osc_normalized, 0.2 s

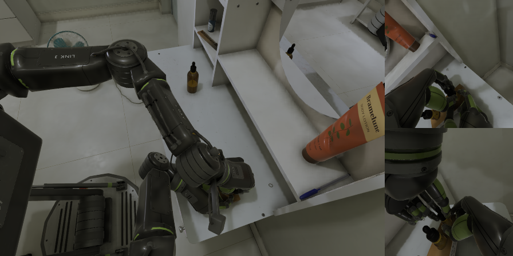R 572 -65 38, 87 13 -48, 14 -99 0, 7, tips 17 32 123, 16 64 124, 7 45 63, -10 43 56, -22 42 51. L 578 -65 68, 0 1 -100, -100 4 0, 11, tips 21 -33 124, 25 -60 126, 6 -58 125, -10 -43 56, -22 -41 51. Base. Camera 428 -161 594, 13 50 -86, 98 -19 4

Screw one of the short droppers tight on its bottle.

[0.000, -0.001, 0.002, 0.000, 0.000, 0.000, 1.00, 0.000, 0.000, 0.000, 0.000, 0.000, 0.000, 0.000, 0.000, 0.000, 0.000, 0.000, 0.000, 0.000, 0.000, 0.000, 0.000, 0.000, 0.000, 0.000, 0.000, 0.000, 1.00, -0.007, 0.002, -0.001, 0.000, 0.000, 0.000, 0.000, 0.000, 0.000, 0.000, 0.000, 0.000, 0.000, 0.000, 0.000, 0.000, 0.000, 0.000]
